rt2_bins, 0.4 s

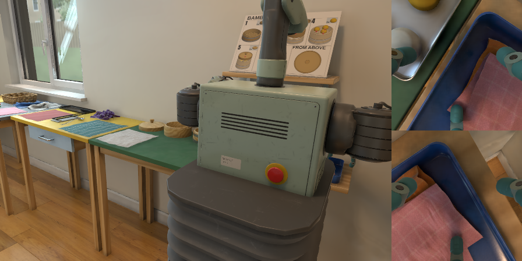R 646 -139 44, 41 -14 -90, -82 -50 -30, 99, tips 0 -58 147, 50 29 147, -50 29 146. L 636 141 44, 41 20 -89, 83 -48 27, 99, tips 0 58 147, 50 -29 147, -49 -28 147. Base. Camera -596 -187 484, 82 50 -28, 53 -85 3

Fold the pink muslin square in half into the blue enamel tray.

0 125 131 128 128 128 128 73 128 128 128 128 128 128 127 128 129 128 128 128 128 128 128 69 128 128 128 128 128 128 128 127 128 128 128 128
